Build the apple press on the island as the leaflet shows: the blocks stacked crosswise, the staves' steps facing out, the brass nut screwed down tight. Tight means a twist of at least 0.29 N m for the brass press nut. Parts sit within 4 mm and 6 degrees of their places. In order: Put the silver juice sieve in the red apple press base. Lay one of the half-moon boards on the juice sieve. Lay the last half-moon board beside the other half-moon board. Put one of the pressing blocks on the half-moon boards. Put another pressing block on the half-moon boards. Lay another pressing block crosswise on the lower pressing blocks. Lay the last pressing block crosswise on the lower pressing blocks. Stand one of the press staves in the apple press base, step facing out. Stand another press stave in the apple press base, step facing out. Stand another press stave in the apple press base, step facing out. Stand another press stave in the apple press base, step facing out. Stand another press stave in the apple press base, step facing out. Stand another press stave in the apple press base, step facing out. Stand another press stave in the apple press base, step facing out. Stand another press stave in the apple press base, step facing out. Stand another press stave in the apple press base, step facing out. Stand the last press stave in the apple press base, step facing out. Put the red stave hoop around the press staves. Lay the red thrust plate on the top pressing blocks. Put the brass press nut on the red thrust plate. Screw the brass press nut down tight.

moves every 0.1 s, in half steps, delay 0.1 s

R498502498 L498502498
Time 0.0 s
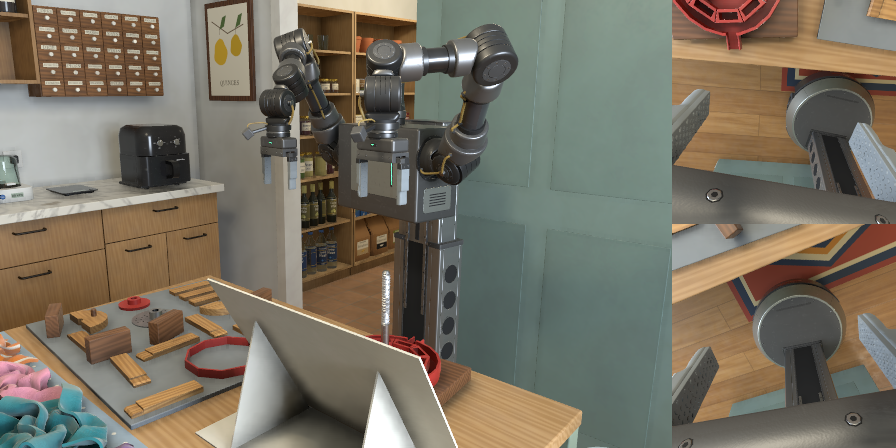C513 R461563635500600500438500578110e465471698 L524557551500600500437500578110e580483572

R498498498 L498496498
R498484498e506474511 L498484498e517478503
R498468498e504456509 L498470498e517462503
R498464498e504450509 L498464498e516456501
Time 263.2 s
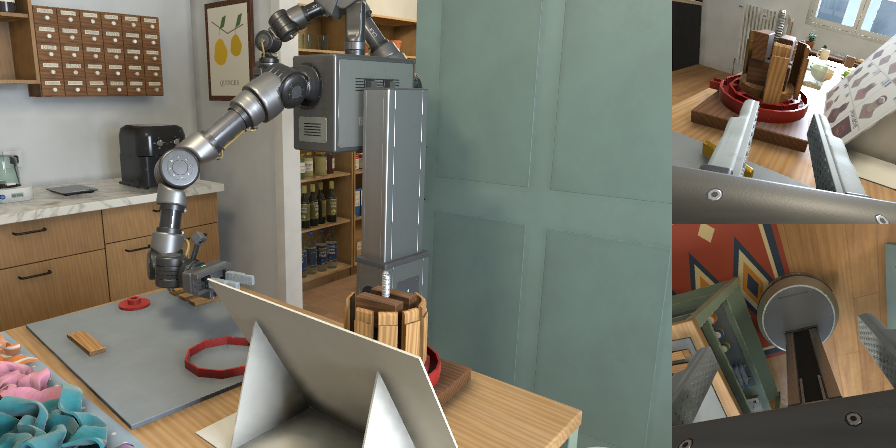C513 R441514768500600500570500571110e503421769 L452601544587499451451499413043e398550605

R499500496 L489514518497498515500
L484516532496498521500
L480518543495496527500
L476518552495496534500
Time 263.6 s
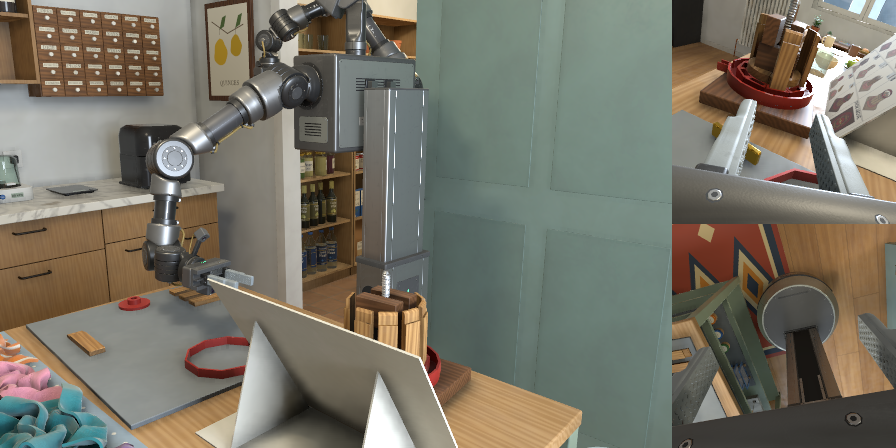C513 R441514767500600500570500571110e503421769 L450603549587508451452492413043e394544603

L475520556495496536500
L473524560495494538500
L473524560495492538500
L473522560496490540500
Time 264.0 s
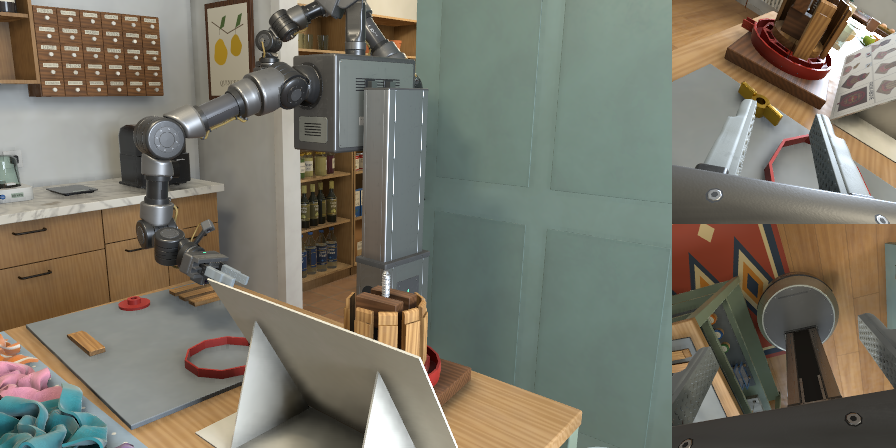C513 R441514768500600500570500571110e503421769 L445606561584528453458477412043e390530598

L473522560496490540500
L471522561495488538500
L472522563495486538500
L472522563497486537500
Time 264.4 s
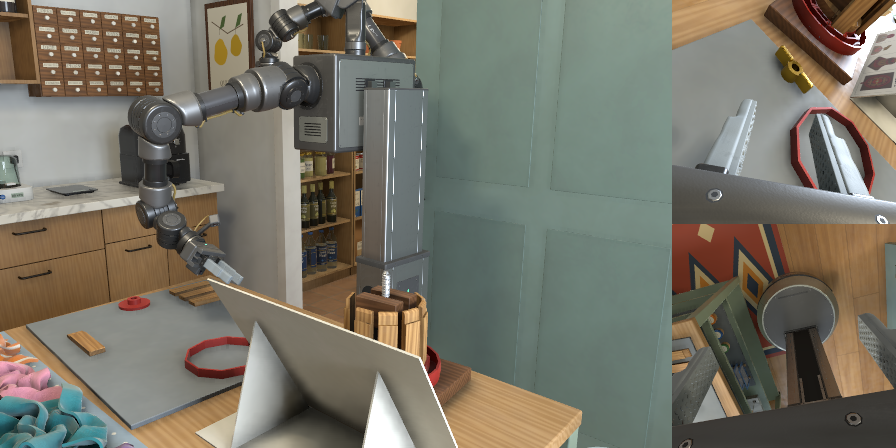C513 R441514768500600500570500571110e503421769 L440609574577548457472465411043e390519594

L472520563497486537500
L471520561499484535500
L470520563499482537500
L472520563501482536500
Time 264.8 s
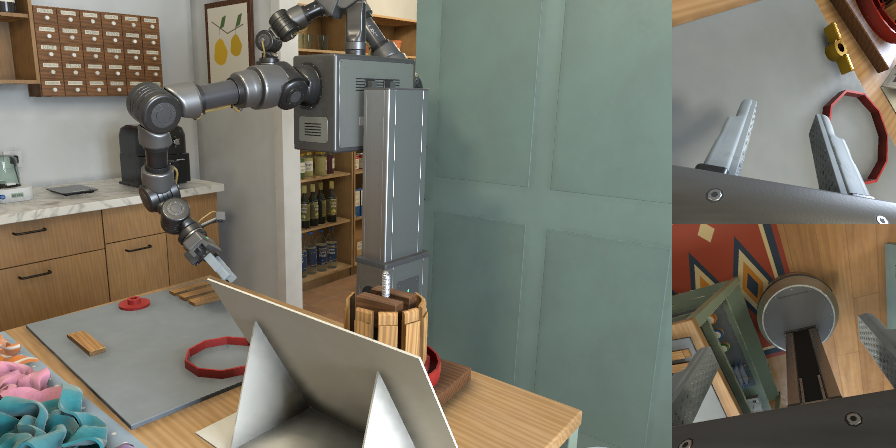C513 R441514768500600500570500571110e503421769 L435612586566565464491458409043e391512591

L472520563501482535500
L470520563503480534500
L469520561503480534500
L469518561503480534500
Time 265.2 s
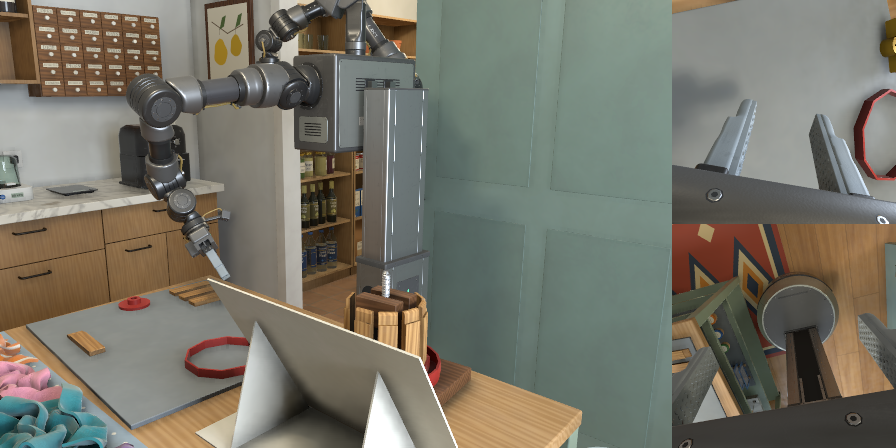C513 R441514768500600500570500571110e503421769 L429615599552580471513459410043e391508589

L470518563505478534500
L470518563506478531500
L468518566506478531500
L468518566508476531500
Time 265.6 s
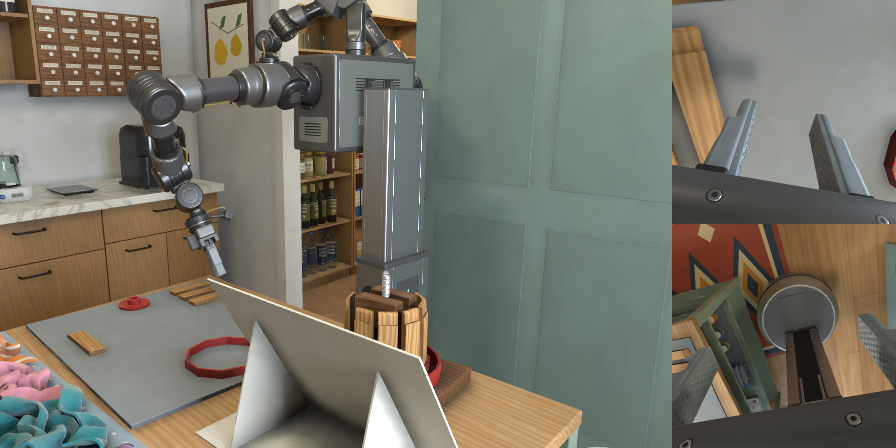C513 R441514768500600500570500571110e503421769 L423619614534592481537469413043e392507589

L470516563508476531500
L470516563510476531500
L470516563512476530500
L471516557511478526500
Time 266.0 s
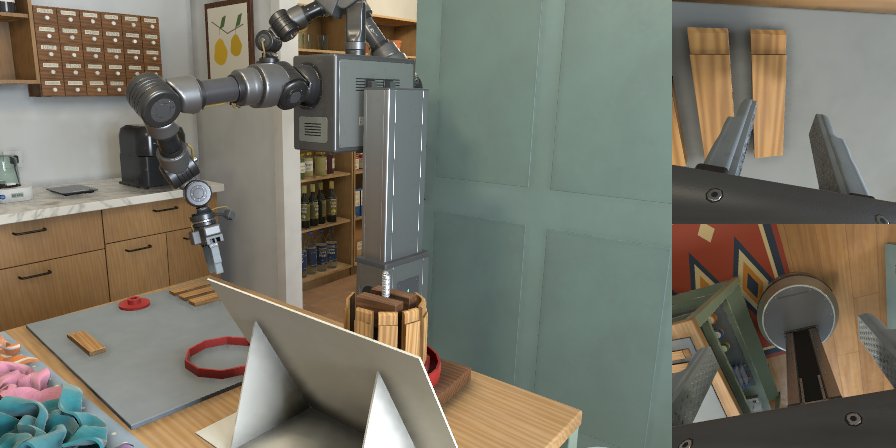C513 R441514768500600500570500571110e503421769 L417621625518598490554482418043e391508589

L475514548511480522500
L480510541508484519500
L484508532507486515500
L488508521506490511500
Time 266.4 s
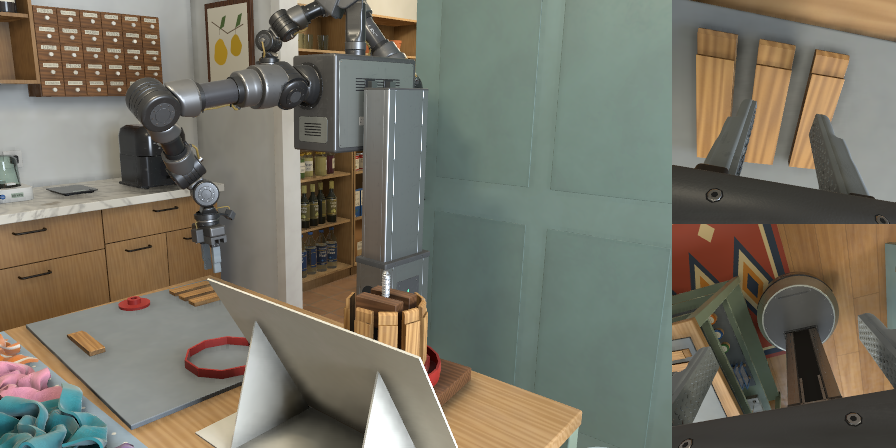C513 R441514768500600500570500571110e503421769 L413622636503600499567497426043e390511591

L492508510
hold
L498506498500500500500
hold
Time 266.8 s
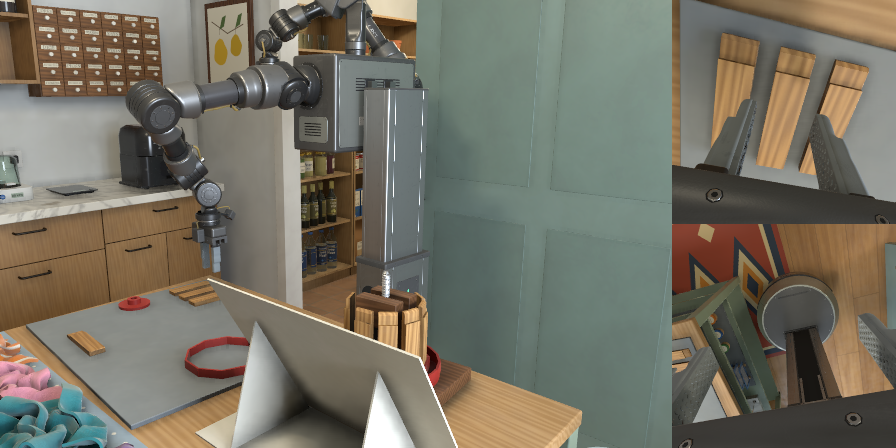C513 R441514768500600500570500571110e503421769 L411623638500600500569500427043e390511591

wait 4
L503506495
hold
hold
L499504496
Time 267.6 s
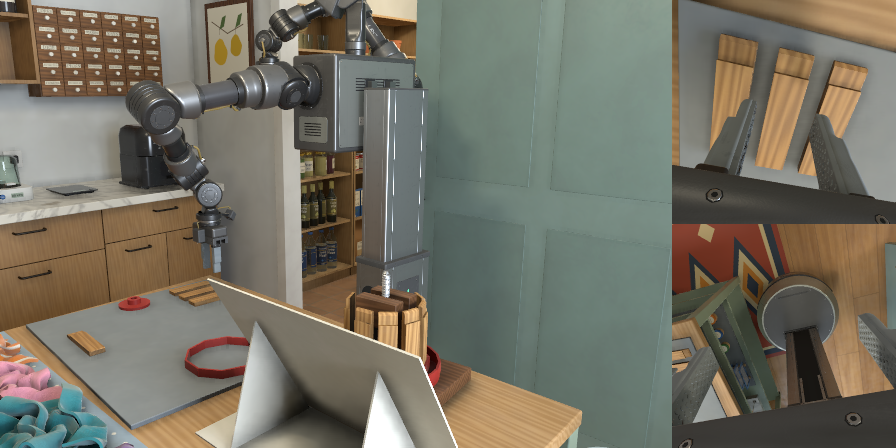C513 R441514768500600500570500571110e503421769 L412623638500600500569500427043e390512591

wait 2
L499510496
L499516496
L501526496
L501534496500498500500
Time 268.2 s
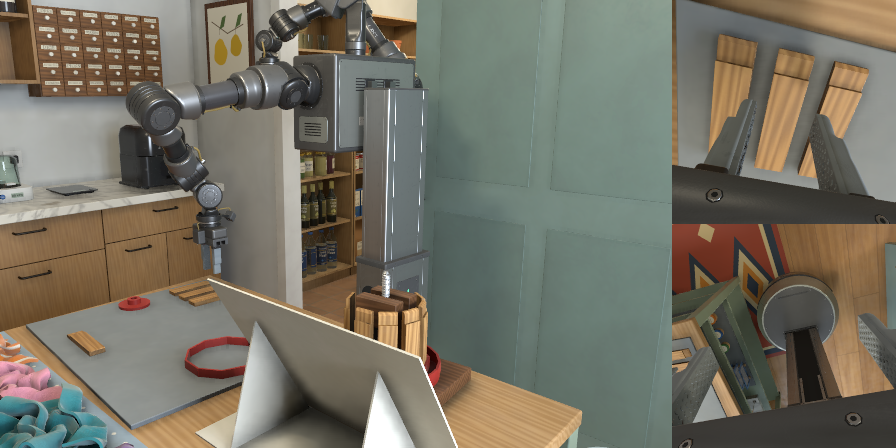C513 R441514768500600500570500571110e503421769 L412624638500600500569500427043e390512592

L503542493e490530520
L503546493
L499546496
L501542496
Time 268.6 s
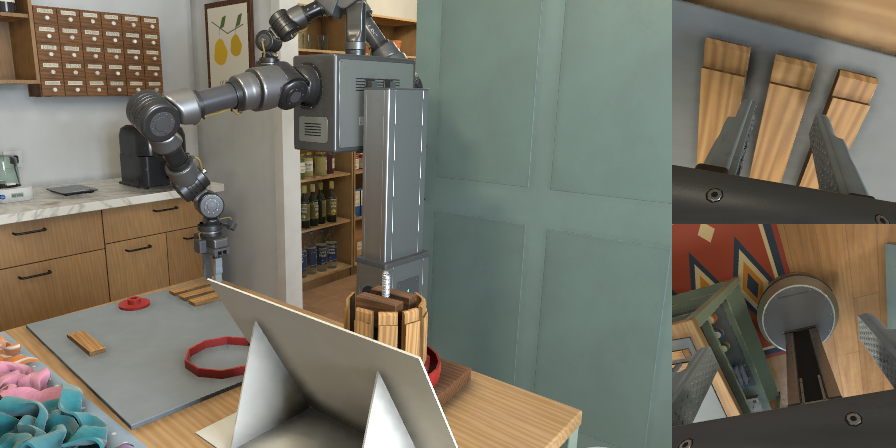C513 R441514768500600500570500571110e503421769 L412632637500600500569500428043e389517594

L502534498
L500526498
L498518498
L499512496
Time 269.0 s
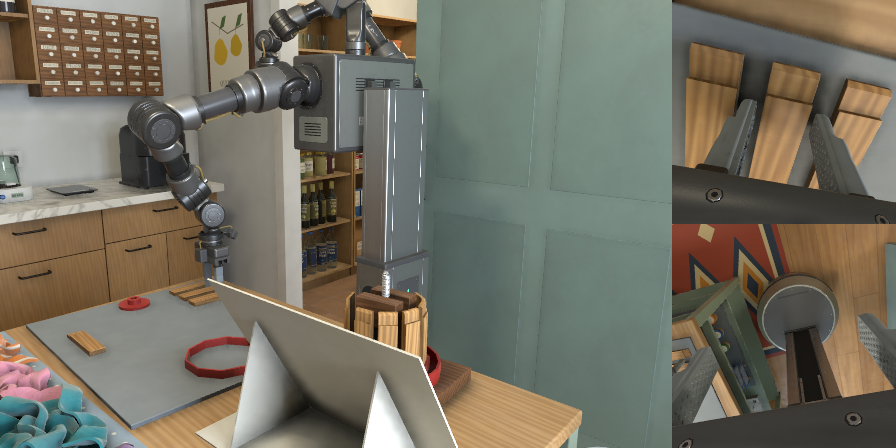C513 R441514768500600500570500571110e503421769 L413637637500600500569500428043e389521596

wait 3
L500504498500500500460
L500504498500500500460
L500504498500500500460
hold
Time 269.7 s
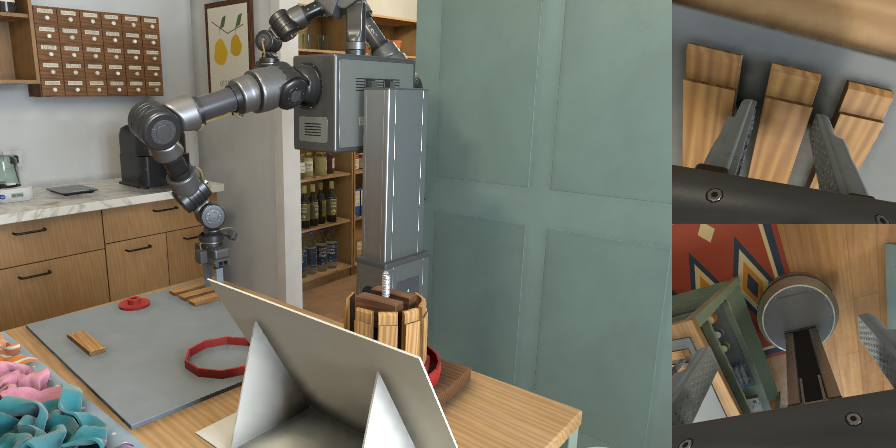C513 R441514768500600500570500571110e503421769 L413638637500600500569500428035e389522597

L498504498500500500490
L499504496500500500490
L499504496500500500490
L499504496
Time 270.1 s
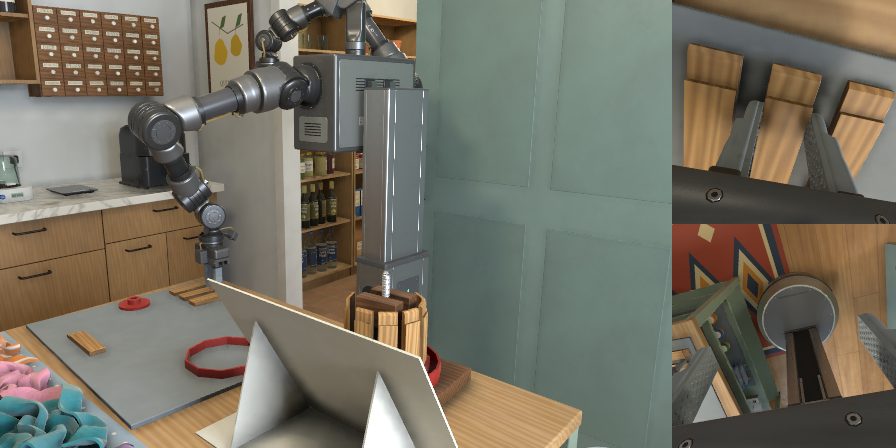C513 R441514768500600500570500571110e503421769 L413638637500600500569500428033e389522596

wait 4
L500500498
L500496498
L499486496
L503478493500502498500
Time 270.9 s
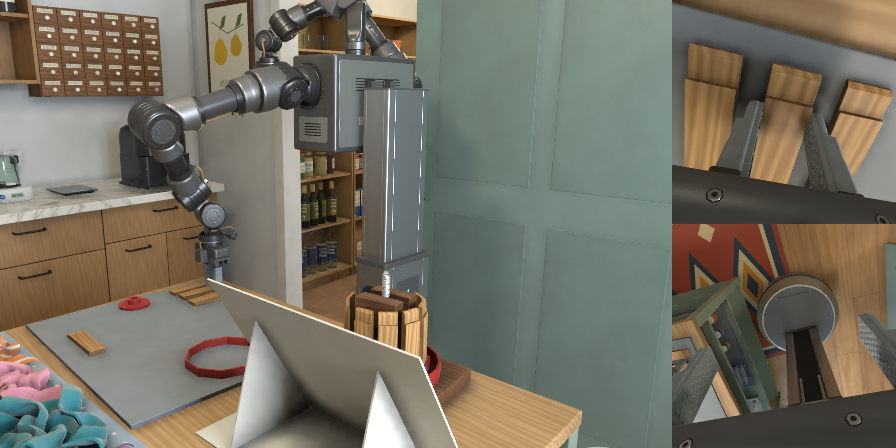C513 R441514768500600500570500571110e503421769 L413637637500600500569500428033e389522596

L509472486497504496500
L516468478493508495500
L526466466490514492500
L534468456487518488500
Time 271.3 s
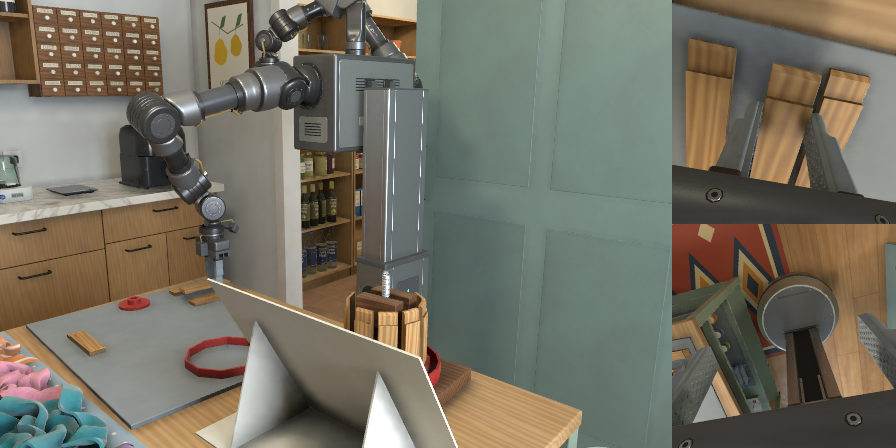C513 R441514768500600500570500571110e503421769 L414631635501600498567498426033e389517594

L546474444485522485500
L554478434480526482500
L559480429480530480500
L559482427479530478500
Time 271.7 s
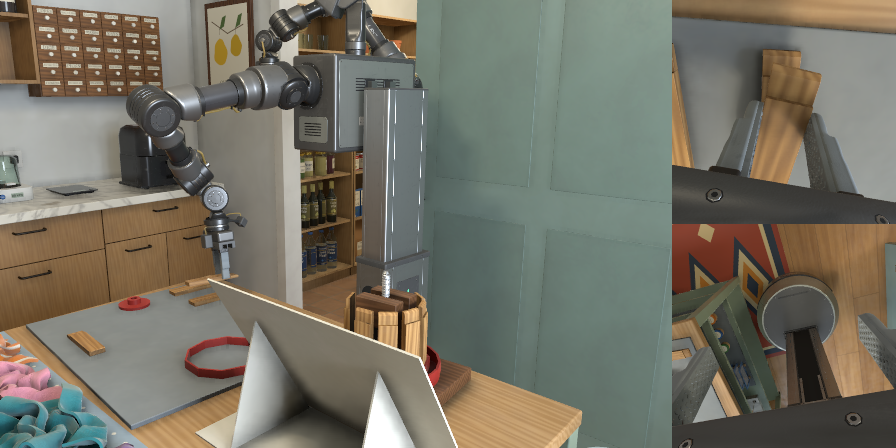C513 R441514768500600500570500571110e503421769 L423625626509599488555485418033e390514592

L560482425481530475500
L560482425480530473500
L560482425482530473500
L561482427482528473500
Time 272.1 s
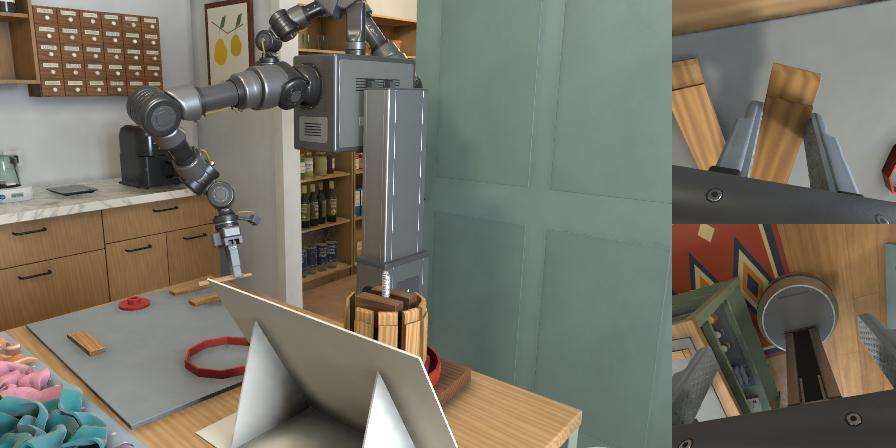C513 R441514768500600500570500571110e503421769 L436619611522593470529464411033e390515592

L563482426484528471500
L561482427485526468500e496534519
L560480425485526468500e494534520
L559480427485526468500
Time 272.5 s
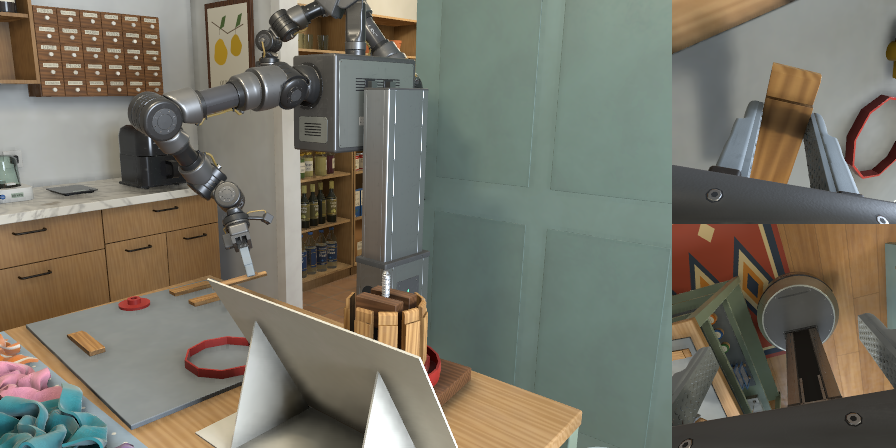C513 R441514768500600500570500571110e503421769 L447615599531585457507453412033e391517592

L559478427487524468500
L559478427487522466500
L559478429489522465500
L561478429489522464500
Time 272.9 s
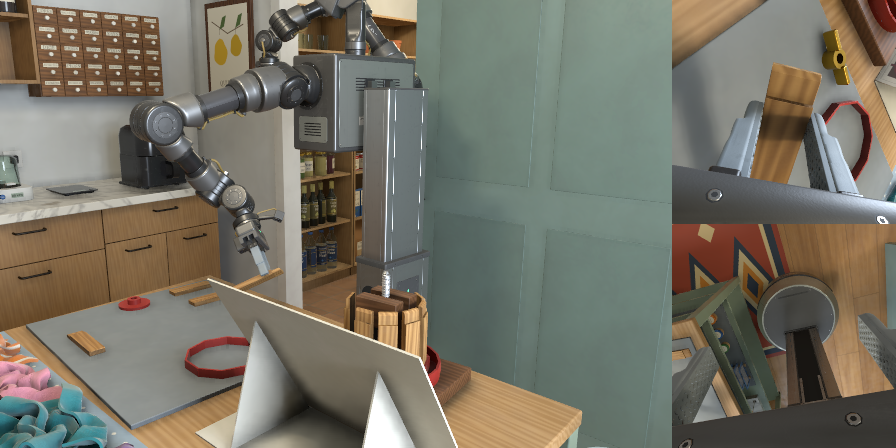C513 R441514768500600500570500571110e503421769 L459610585540573445482447417033e391521593

L559478429491520463500
L559478429491518463500
L559478429490518461500
L557476429492518461500
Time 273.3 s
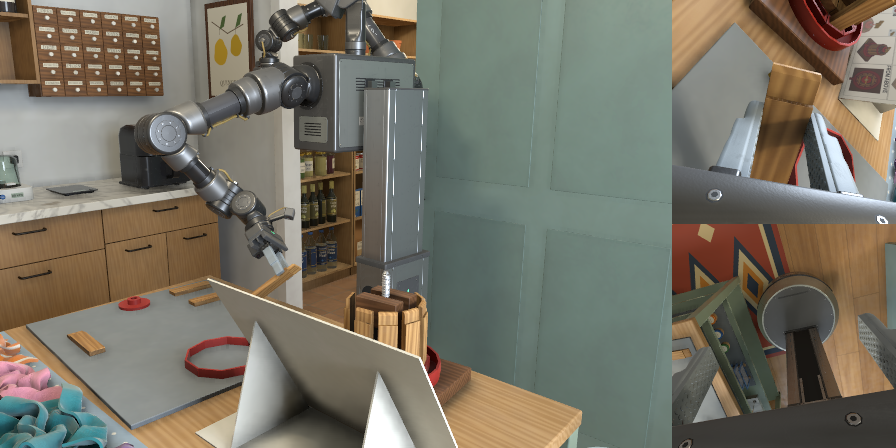C513 R441514768500600500570500571110e503421769 L471605572547558434458449425033e393528594

L557476429492516461500
L558476431492512461500
L558478431492512461500e525560513
L558476431494510458500e529562513
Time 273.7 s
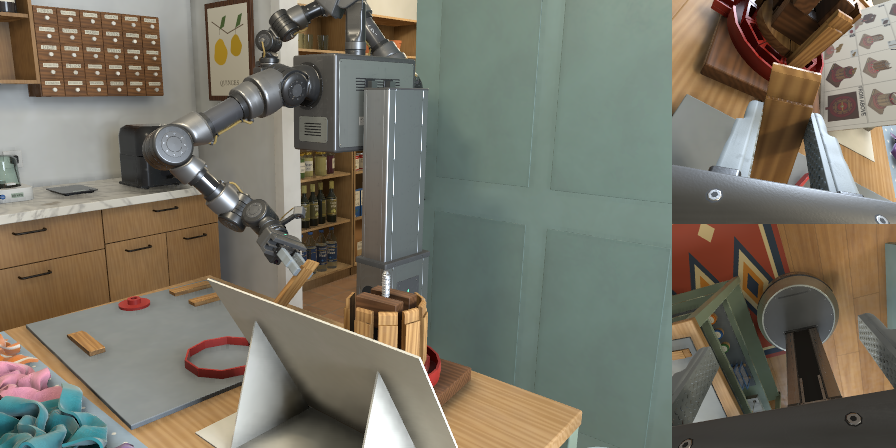C513 R441514768500600500570501571110e503421769 L483600559553541426438459433033e397536595

L556476434494510458500e536558505
L556476434494508458500e547552492
L556476432494506458500
L554482434494504462500
